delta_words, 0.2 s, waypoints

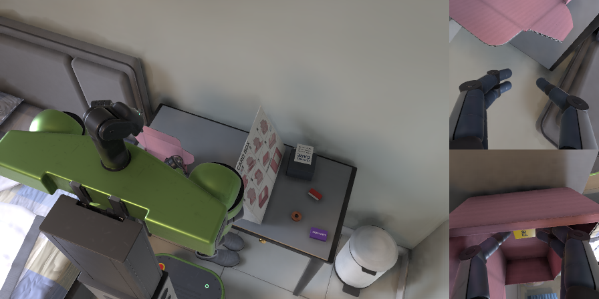R -235 1594 898, -28 96 9, -41 -4 -91, 43, tips 0 -31 146, 12 30 147, -12 28 146. L -372 1374 1078, 61 65 45, -79 55 27, 40, tips 0 29 145, 12 -28 147, -12 -28 146. Base. Camera 1633, 1 84 55, 100 -1 0

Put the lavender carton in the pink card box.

R up 28 near 1 tipright 1 open 1t500500500i500500500m500501500 L close 1t500500500i500501500m500500500 B500500500
